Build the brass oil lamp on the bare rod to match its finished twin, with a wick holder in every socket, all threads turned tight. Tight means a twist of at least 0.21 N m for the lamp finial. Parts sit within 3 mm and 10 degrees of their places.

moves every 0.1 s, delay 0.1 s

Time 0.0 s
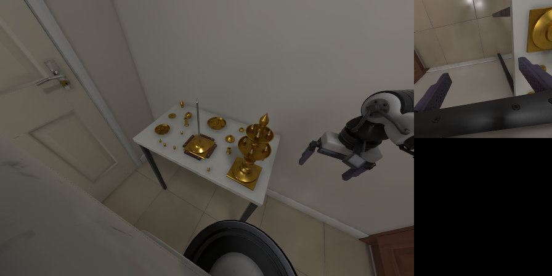C546 R596598305501600500411500545110e595556216 E527546

hold
R500498500
R500494500e500493500
R500487500e500486500
R500480500e500480500
R500476500e500478500
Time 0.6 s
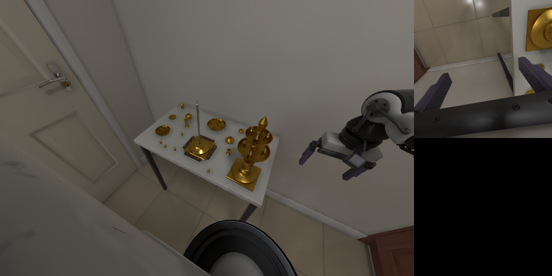C546 R596598305501600500411500545110e595555216 E527546

R500472500e500475501
R500473500e500475501
R500475500e500476500
R500477500e500477500
R500478500e500477500
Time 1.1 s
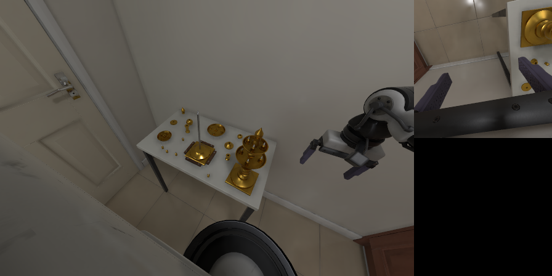C546 R596596305500600500411500545110e595555216 E527546

R500477500e500477500
R500478500e500477500
R500478500e500477500
R500477500e500477500
R500477500e500477500
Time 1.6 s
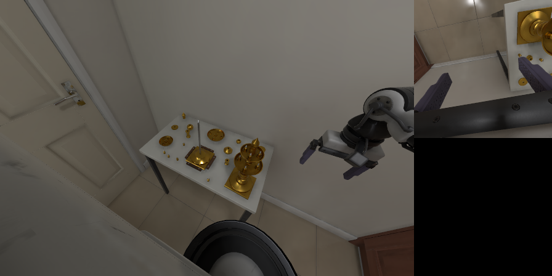C546 R596596305501600500411500545110e595556216 E527546

R500478500e500478500
R500481500e500479500
R500486500e501483499
R500493500e501491500
R500498500e500497500
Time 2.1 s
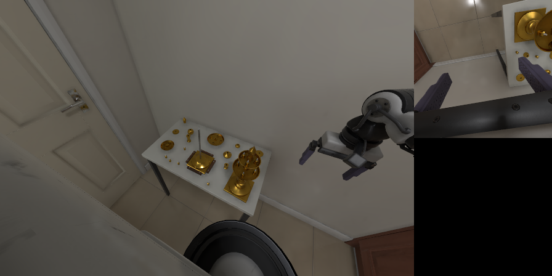C546 R596599305500600500411500545110e596556216 E527546

hold
hold
hold
hold
R500498501
R500494505502502501500
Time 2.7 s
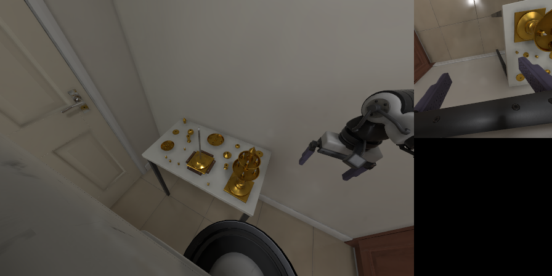C546 R596598305500600500411500545110e595555216 E527546

R501486512504505501500
R502477519507508502500e503500509
R501467525509510504500e505502514
R500458530511512506500e506503518
R499448533514515509500e505501521
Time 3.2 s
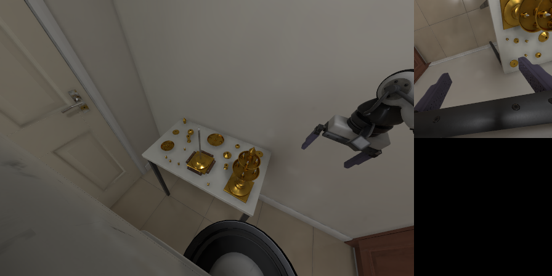C546 R596582317495599516420486559110e597556222 E527546

R497439535516517512500e505501523
R494430534517517517500e505501527
R492422532517517521500e505502531
R491417527517517526500e504502532
R491413520517515532500e503502533
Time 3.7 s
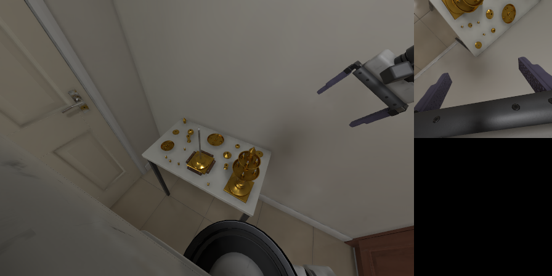C546 R593543332471582549454443568110e599556236 E527546

R492411511516512537500e502503535
R496412503513509541500e500504537
R501417495510504545500e498505537
R507424489507499548500e497504538
R514434484504494549500e495507537
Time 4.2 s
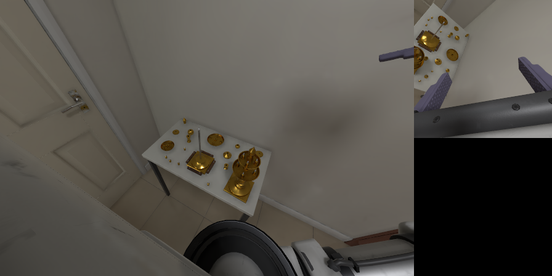C546 R592504331433538564510419558110e599556255 E527546

R521445481501489549500e494507536
R528458481499484549500e494508535
R534470484497479547500e492508535
R538483489496476544500e492508533
R538493494495473539500e489506530
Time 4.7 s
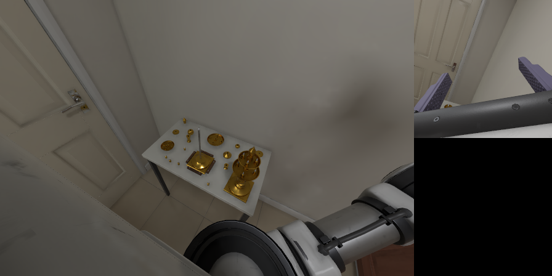C546 R607484323413472539548449571110e595559273 E527546

R537503499495472535500e490506528
R534509504495471531500e489506525
R531515508496473527500e490507523
R526517510497475523500
R521517511498478518500
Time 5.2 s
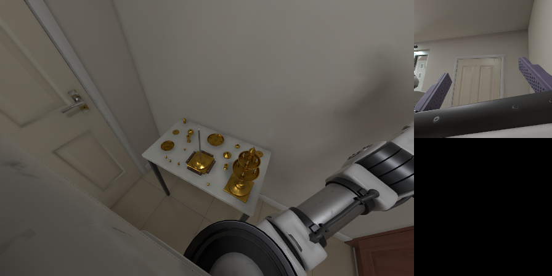C546 R625490325431428501523479595110e590562285 E527546

R516515511498482514500e493501512
R510511508499487510500e496505511
R506509506500492506500e496506507
R503504503500496503500
hold
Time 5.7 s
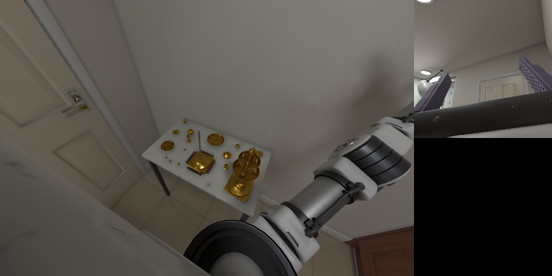C546 R629495329441419491509482598110e588563289 E527546

hold
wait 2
R500498500
R498492499503498502500
R494483496508494504500
R491474492513490507500
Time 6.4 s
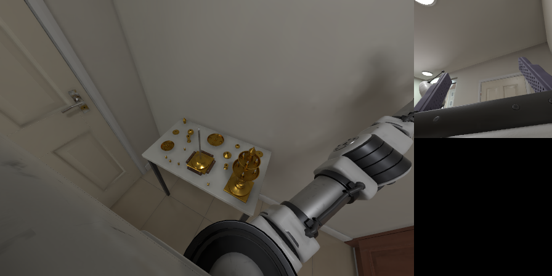C546 R628492328444419485506478597110e587562291 E527546

R490466487518486510500
R493465480522482514500
R498468475525477517500
R506479472527473519500
R516492473529469520500
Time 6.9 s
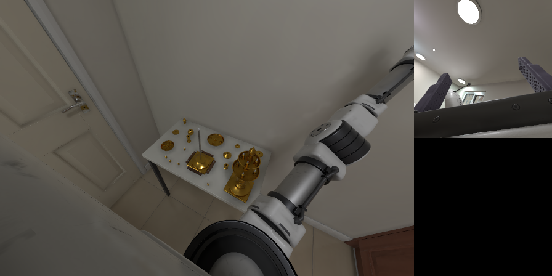C546 R626477319472422444487445583110e574562306 E527546

R524508477529467521500
R530524486528465520500
R533539498527465519500e451497531
R531548509526467517500e452493526
R526553517524471515500
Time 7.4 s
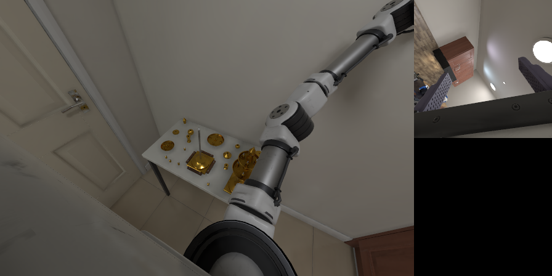C546 R640487312538460416478408533110e551560322 E527546

R520552522521475513500
R514547524517479511500
R508537521513484508500
R504524514508490505500
R502512507504495503500
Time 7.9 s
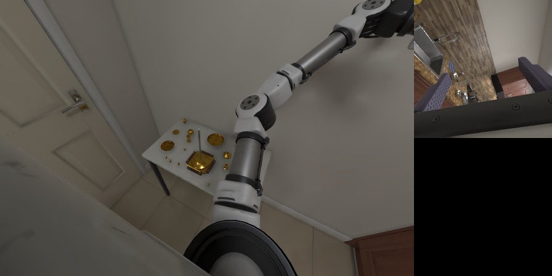C546 R647510322571495430490401497110e536560328 E527546

hold
R500500500501500500500
hold
hold
R501502498501500500500
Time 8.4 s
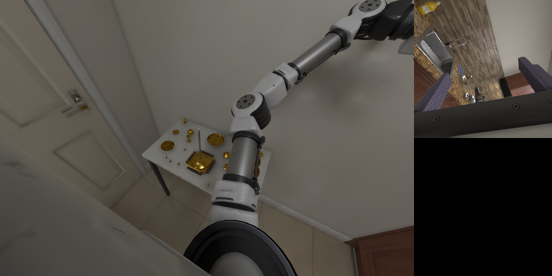C546 R648512323573498432491401494110e536560328 E527546

R504511493505499502500
R510527486513499505500
R515545478522498507500
R516564472531499509500
R513581473537500511500
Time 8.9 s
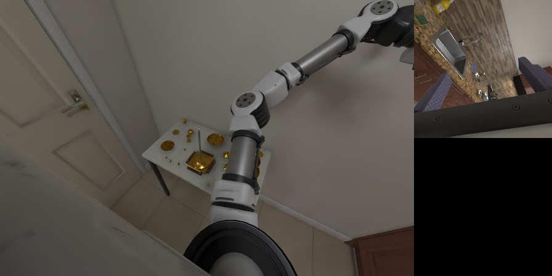C546 R652526316574518435499404472110e533557328 E527546

R506595478542503512500
R496604485545506513500e486483498
R485606493545509513500e485481497
R475602500542512513500
R468592504538514513500
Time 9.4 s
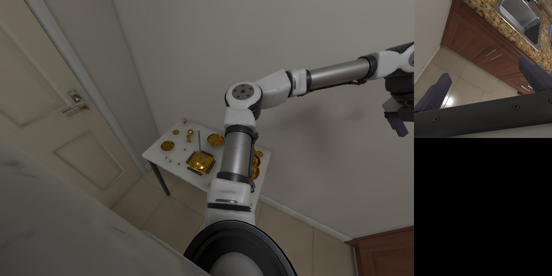C546 R651577308559573465508452413110e526550327 E527546

R465579506532515512500
R466562506526514510500
R471546505519512508500
R481528504512508506500
R491513502
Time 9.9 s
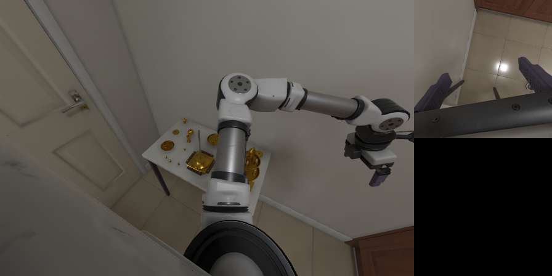C546 R634611311539592494489498401110e522546326 E527546

R497503500
R499501499500500500500
R500500500
hold
B500501500
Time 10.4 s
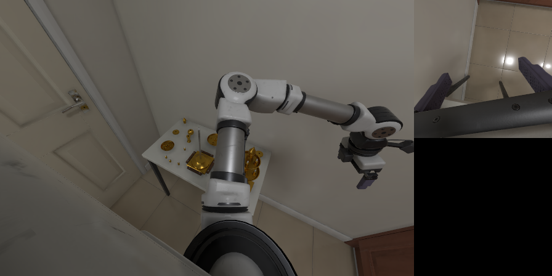C546 R633612312538593495488500401110e522546326 E527546

B501504500
B503508500
R500500500 B504512499
B505516499
B506519499
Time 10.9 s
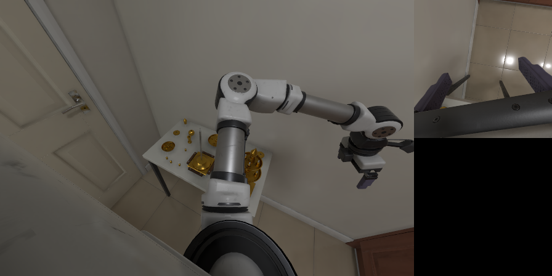C546 R633612311537593495488500401110e521546327 E527546

B507523499
B508527498
B510530498
B511533498
B511535499
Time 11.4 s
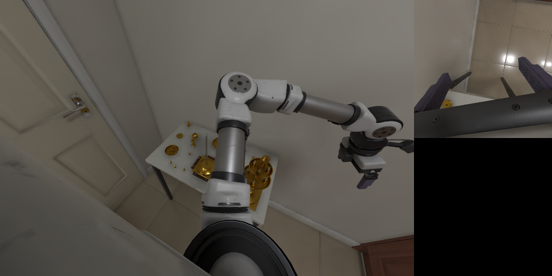C546 R633612312538593495488500401110e520546327 E527546

B512538498
B513540498
B513543498
B514544498
B514545497
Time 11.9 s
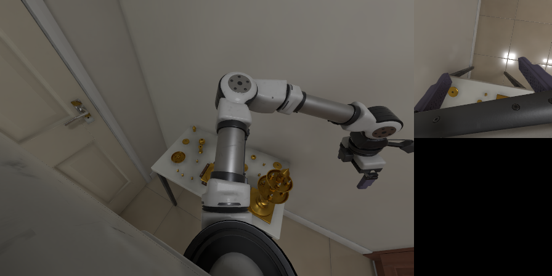C546 R633612311537593495488500401110e522546326 E527546

B515546497
B515546498
B515547498
B514547498
B514546497
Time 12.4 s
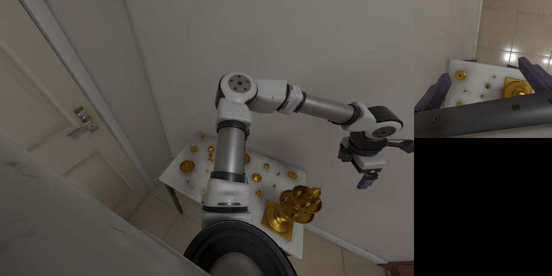C546 R633612311537593495488500401110e522546326 E527546

B514545497
B514544498
B514543498
B513541498
B512538498
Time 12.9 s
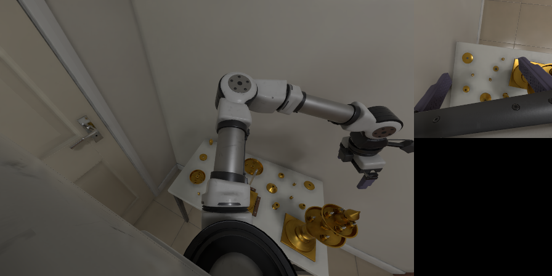C546 R633612311538593495488500401110e520546327 E527546

B511536498
B511533498
B510530498
B509527499
B507524499
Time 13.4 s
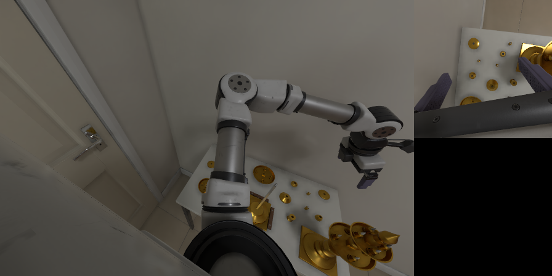C546 R633612311538593495488500401110e521546327 E527546

B506521499
B505517499
B504513499
B503508500
B502504500
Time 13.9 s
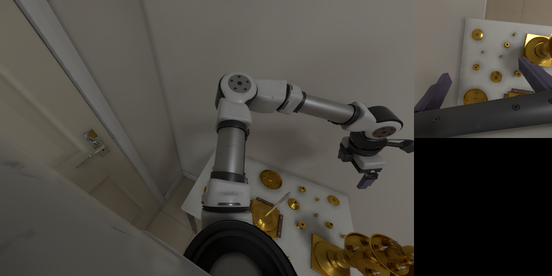C546 R633612311538593495488500401110e522546326 E527546

hold
hold
hold
hold
hold
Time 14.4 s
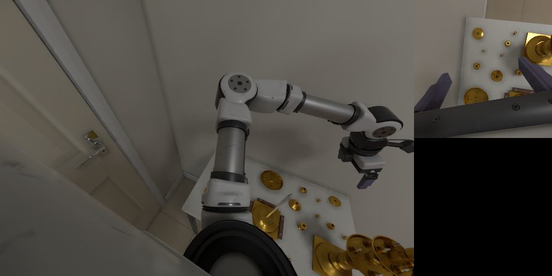C546 R633612311537593495488500401110e522546326 E527546

E493501
E472505
E441510
E406516
E377521
E357524
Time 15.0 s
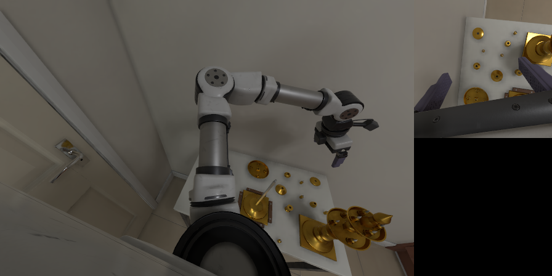C549 R608611341537593505513500401110e496545328 E512549

E350525
E356524
E374521
E403517
E440511
